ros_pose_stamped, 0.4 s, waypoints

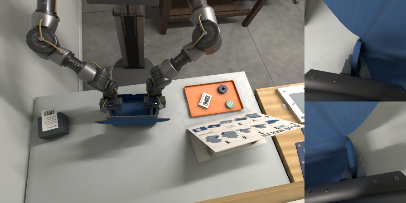R 620 -68 29, 47 1 -88, 2 -100 0, 9. L 619 157 39, 51 1 -86, 3 -100 1, 18. Base. Camera 862 101 910, -35 5 -94, 2 100 4
right_pose: {position: {x: 0.6197, y: -0.0684, z: 0.0293}, orientation: {x: -0.970, y: -0.010, z: -0.242, w: 0.003}}
right_gripper: {position: 0.0089}
left_pose: {position: {x: 0.6185, y: 0.1570, z: 0.0394}, orientation: {x: -0.965, y: -0.015, z: -0.263, w: 0.000}}
left_gripper: {position: 0.0179}
base: {forward: 0.0000, left: 0.0000, turn_left: 0.000}

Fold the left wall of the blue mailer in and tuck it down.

right_pose: {position: {x: 0.6219, y: -0.0671, z: 0.0259}, orientation: {x: -0.966, y: -0.012, z: -0.258, w: 0.004}}
right_gripper: {position: 0.0000}
left_pose: {position: {x: 0.6186, y: 0.1626, z: 0.0379}, orientation: {x: -0.966, y: -0.014, z: -0.257, w: 0.003}}
left_gripper: {position: 0.0053}
